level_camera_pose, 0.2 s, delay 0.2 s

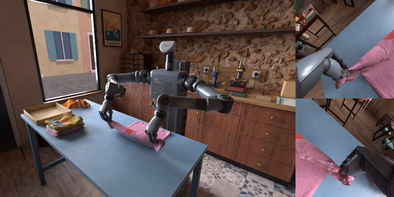R -254 456 955, 16 97 19, -55 25 -79, 0, tips 16 40 125, 24 53 126, 6 51 126, -13 48 121. L 41 458 725, 16 97 20, 65 -25 71, 0, tips 16 -35 125, 24 -51 125, 6 -51 125, -13 -48 121. Base. Camera 562, 1 30 95, 100 -2 0
R436614489516597519445525421000t500500500i500500500m500500500r500500500 L510615431516597520565475571000t500500500i500500500m500500500r500500500 B500500500

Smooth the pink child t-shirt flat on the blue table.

R433616484524593529447537424000t506539480i498477490m500486493 L506616426524593529563462568000t505461481i498523489m500512493
